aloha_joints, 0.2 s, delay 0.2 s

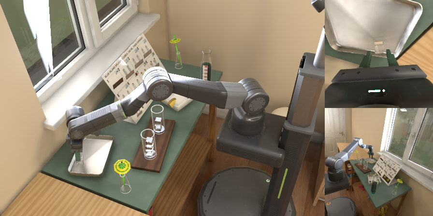R joints -38 74 30 -1 66 7, 711 429 60, 15 9 -99, -53 85 0, 43. Torso joints 469. Base. Camera -104 1158 1220, 34 -66 -67, -91 -41 -6
[-0.672, 1.287, 0.532, -0.024, 1.150, 0.116, 0.39, 0.469, 0.000, 0.000, 0.000]

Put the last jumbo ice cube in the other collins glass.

[-0.671, 1.318, 0.541, -0.019, 1.108, 0.134, 0.39, 0.470, 0.000, 0.000, 0.000]
